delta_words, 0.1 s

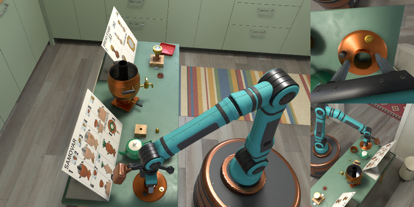R 20 1161 552, 0 100 0, 11 0 -99, 76. Base. Camera 1194, 3 75 66, 100 -4 0

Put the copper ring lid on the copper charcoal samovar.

R right 1 down 4 away 1 B500500500
